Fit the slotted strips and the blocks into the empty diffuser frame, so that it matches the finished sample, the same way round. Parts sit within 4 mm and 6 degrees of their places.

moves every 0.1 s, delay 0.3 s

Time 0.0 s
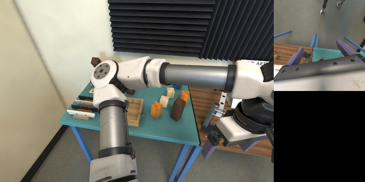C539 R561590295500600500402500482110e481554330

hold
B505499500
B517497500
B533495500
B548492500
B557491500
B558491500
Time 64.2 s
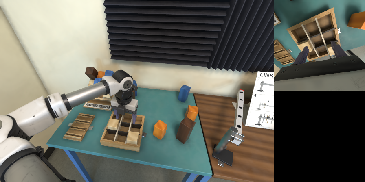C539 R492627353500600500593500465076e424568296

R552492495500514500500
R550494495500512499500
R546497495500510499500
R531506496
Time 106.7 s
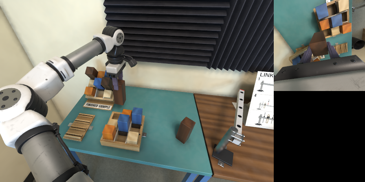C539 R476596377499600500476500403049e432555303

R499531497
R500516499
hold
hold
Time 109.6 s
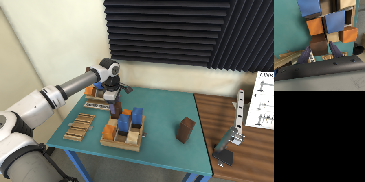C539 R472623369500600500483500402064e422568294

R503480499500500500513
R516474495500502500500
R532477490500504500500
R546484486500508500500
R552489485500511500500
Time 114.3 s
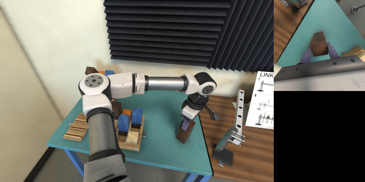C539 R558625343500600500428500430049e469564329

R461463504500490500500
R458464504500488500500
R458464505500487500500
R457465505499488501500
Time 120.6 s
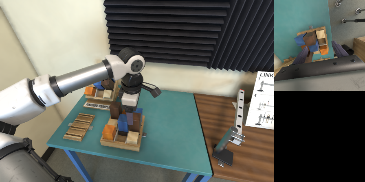C539 R496601338499600500483500402081e422555288

hold
hold
hold
hold
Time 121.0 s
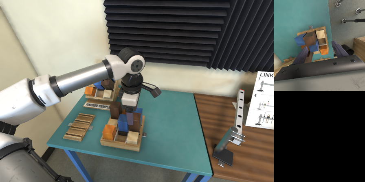C539 R496601338499600500483500402081e422555288

done
